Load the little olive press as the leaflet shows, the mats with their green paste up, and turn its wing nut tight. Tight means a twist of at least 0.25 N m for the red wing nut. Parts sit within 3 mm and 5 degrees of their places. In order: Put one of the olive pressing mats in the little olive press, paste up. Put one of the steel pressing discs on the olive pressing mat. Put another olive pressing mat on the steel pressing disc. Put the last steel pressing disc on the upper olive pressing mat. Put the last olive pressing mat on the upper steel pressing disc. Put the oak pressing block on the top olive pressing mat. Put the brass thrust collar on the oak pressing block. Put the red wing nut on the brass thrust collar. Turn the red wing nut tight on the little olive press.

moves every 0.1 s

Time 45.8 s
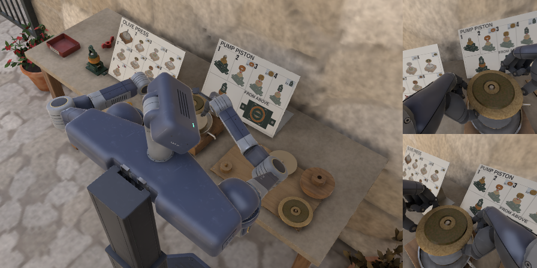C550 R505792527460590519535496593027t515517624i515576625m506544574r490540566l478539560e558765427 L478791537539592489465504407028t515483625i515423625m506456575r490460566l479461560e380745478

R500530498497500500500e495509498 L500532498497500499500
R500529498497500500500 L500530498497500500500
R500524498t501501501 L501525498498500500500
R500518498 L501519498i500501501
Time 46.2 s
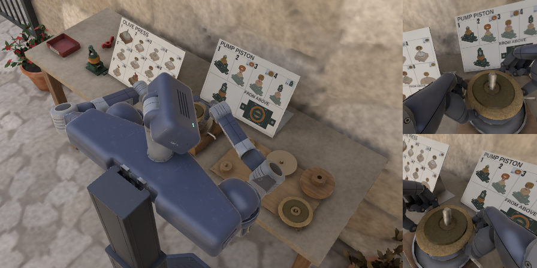C550 R505804527460591515535500594028t515517624i515576625m506544574r490540566l478539560e556769426 L478804537540591485465500406028t515483625i515423625m506456575r490460566l479461560e382752477

R500513498500500499500t501497500i500504500 L500513497t500504500i500497501
R502508497t501496500i500505500 L498507498i501496501
R505503496500500500500t501496500 L495503500i501497500
R507502496i500501500 L494503502
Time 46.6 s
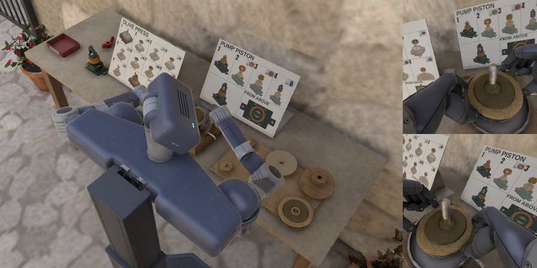C550 R506808526461591515535500594034t515514625i515581625m506544574r490540566l478539560e556771425 L477808537540591485465500406033t514486625i516419626m506456575r490460566l479461560e382754476

R506504497 L495503501
R503503498 L497502500
Li499500500
Rt499501500
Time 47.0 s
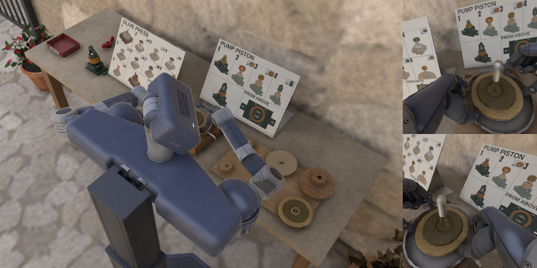C550 R508810526461591515535500594035t516513625i515581625m506544574r490540566l478539560e556772424 L476810537540591485465500406034t514486625i515419626m506456575r490460566l479461560e382754475

R500499498
R501497498 L500497498i500501500
R502488497 L499487499
R503475497 L497475500e496483503
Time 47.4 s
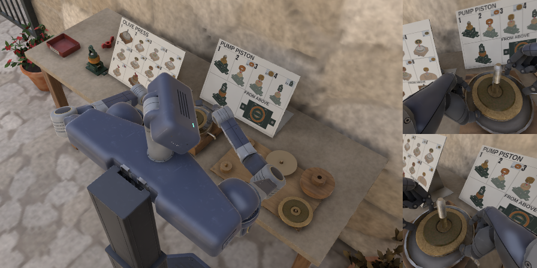C550 R508806526461591515535500594034t515513625i515581625m506544574r490540566l478539560e557772424 L475806538540591485465500406033t514486625i515420626m506456575r490460566l479461560e381753475

R502461498 L498461499e495475505
R502450498e508478511 L500451498e496472506
R506447496e510476509 L506448495e499472509
R513451492e512479504 L513451491e502474512
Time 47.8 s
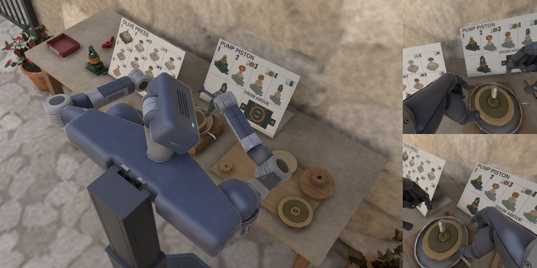C550 R510788525461591515535500594034t515513625i515581625m506544574r490540566l478539560e561763427 L476788537540591486465500406033t514487625i515420626m506456575r490460566l479461560e379742477

R527464487500497500500e519488493 L527464483500498500500e509479518
R540479482500495500500e524497483 L538479476500495500500e516486526
R548491479500494500500e525504476 L545491472500494500500e524495532
R549499478500494500500e523507473 L547498471500494500500e532502536
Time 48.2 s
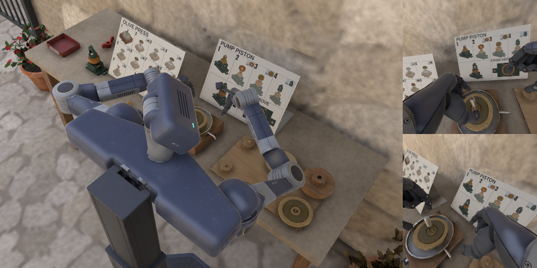C550 R528778517460591513529499596034t515513625i515581625m506544574r490540566l478539560e570761420 L493778527540591488471500404033t514487625i515420626m506456575r490460566l479461560e386735488

R548504477500494500500e520508472 L547503470500495500500e539507538
R547507477499494500500e517509472 L545507470500495500500e546509537
R546511478499495500500e514509473 L544511470500494499500e553512535
R545515478500495500500 L544514471500494499500e557513531
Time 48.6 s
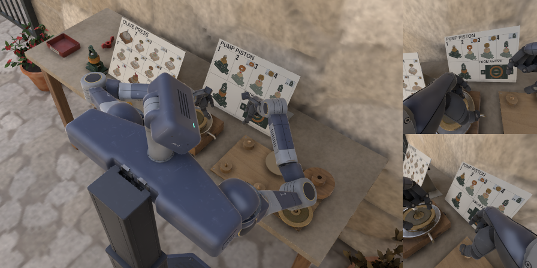C550 R546781509459591509522500598034t515513625i515581625m506544574r490540566l478539560e578765408 L510781516541591491478500402033t514487625i515420626m506456575r490460566l479461560e405739503

R545518478500495500500 L544518471500495500500
R544520478500495500500 L543520471500495500500
R543522479500494500500 L542522471500495500500e565519511
R542523479500494500500 L541523472500494500500e565516505
